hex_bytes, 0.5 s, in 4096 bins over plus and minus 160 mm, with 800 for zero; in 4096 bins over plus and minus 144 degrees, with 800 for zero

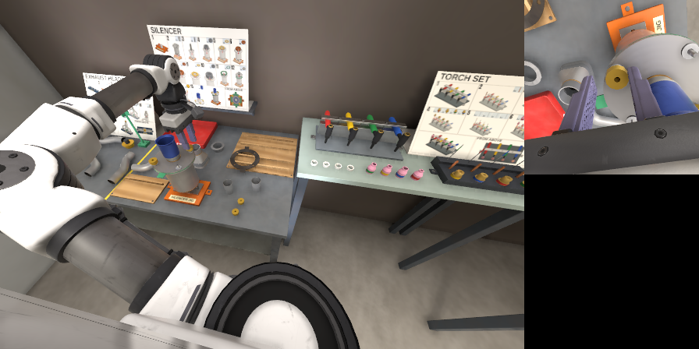R -249 387 490, 0 100 0, -27 0 -96, 35. Base. Head 11 49. Camera 610, 0 75 66, 100 0 0

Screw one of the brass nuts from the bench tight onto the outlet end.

7DE82B8357FF7FE495AF5800800800800800
